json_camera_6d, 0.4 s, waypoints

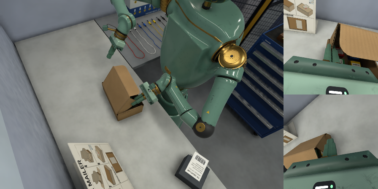R -182 -215 986, -52 72 46, -38 -67 63, 0. L -45 43 931, -85 52 9, -43 -78 45, 2. Base. Camera 945, 10 -53 -84
{"right": {"position": [-0.182, -0.215, 0.986], "rotation": [-0.768, -0.155, -0.621, -0.377, -0.675, 0.635], "gripper": 0.000}, "left": {"position": [-0.045, 0.043, 0.931], "rotation": [-0.307, -0.344, -0.888, -0.434, -0.779, 0.452], "gripper": 0.002}, "base": [0.000, 0.000, 0.000]}

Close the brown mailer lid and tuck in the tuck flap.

{"right": {"position": [-0.166, -0.195, 0.950], "rotation": [-0.919, -0.024, -0.393, -0.290, -0.633, 0.718], "gripper": 0.000}, "left": {"position": [-0.046, 0.046, 0.933], "rotation": [-0.325, -0.337, -0.884, -0.432, -0.778, 0.456], "gripper": 0.000}, "base": [0.000, 0.000, 0.000]}
